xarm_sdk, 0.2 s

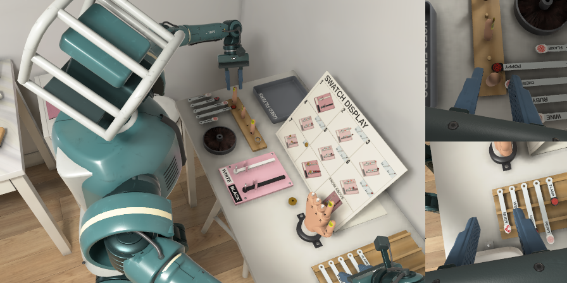R 535 -251 973, -12 52 -84, 98 22 0, 44. L 390 528 875, -1 -56 -83, -100 4 -2, 34. Base. Camera 147 -567 1930, 9 62 -78, 99 -14 0
right.set_servo_cartesian([535.1, -251.2, 972.6, -179.7, -32.4, 102.4])
right.set_gripper_position(337)
left.set_servo_cartesian([389.8, 528.4, 874.9, -178.8, -34.1, -93.2])
left.set_gripper_position(260)
base.move(0.0, 0.0, 0.0)

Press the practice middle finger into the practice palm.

right.set_servo_cartesian([534.9, -251.2, 972.7, -179.7, -32.5, 102.4])
left.set_servo_cartesian([390.1, 527.0, 865.6, -178.8, -33.7, -93.2])
base.move(-0.2, 0.1, 0.0)
